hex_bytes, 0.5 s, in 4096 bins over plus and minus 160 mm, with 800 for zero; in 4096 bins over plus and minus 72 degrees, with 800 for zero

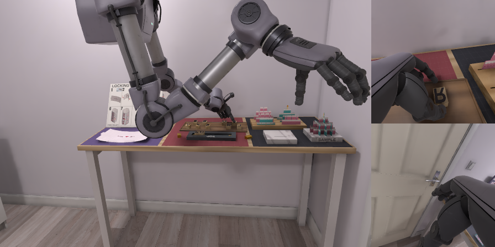R 278 107 479, 32 95 -2, 62 -23 -75, 96, tips 15 -12 123, 26 105 124, 5 106 125, -16 106 122, -40 102 103. L 260 423 1414, 50 86 -6, 1 -7 -100, 29, tips 15 -16 124, 23 -75 126, 5 -43 74, -11 -40 66, -27 -38 59. Base. Camera 462, -2 29 96, 100 6 0

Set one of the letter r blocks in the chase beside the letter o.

8008008008008008000008008008008008008008008008008008008008008008007FF80887380B7F57F6F777FF7967E97F28A27DC8008007E58018027E58037FF7F2800800800
